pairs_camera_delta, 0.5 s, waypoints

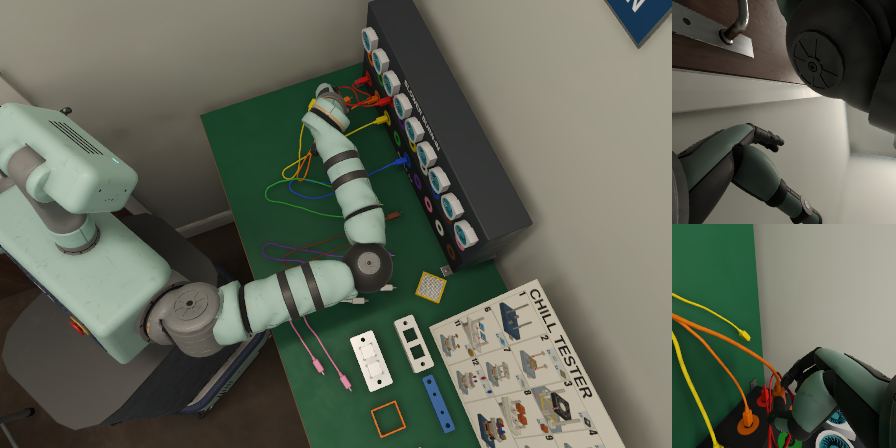R 15 -279 1086, 54 -8 84, -54 -80 26, 4, tips 13 25 92, 16 45 94, 6 38 53. L -518 -187 982, 69 -28 -67, 62 70 35, 81, tips 13 10 103, 18 -89 104, 3 -90 105. Base. Camera 1875, 0 -31 -95

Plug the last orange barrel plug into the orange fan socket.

R: position x=+22 y=-94 z=+27 rotation rx=+0.4 ry=+3.5 rz=+9.6 grip=-4 thumb thumb_x=+5 thumb_y=+26 thumb_z=-17 index index_x=+6 index_y=-25 index_z=-23 middle middle_x=+0 middle_y=+0 middle_z=+0 | L: position x=-1 y=-1 z=+1 rotation rx=+0.0 ry=+0.0 rz=+0.0 thumb thumb_x=+0 thumb_y=+0 thumb_z=+0 index index_x=+0 index_y=+0 index_z=+0 middle middle_x=+0 middle_y=+0 middle_z=+0 | base forward=+0 left=+0 turn_left=+0.0
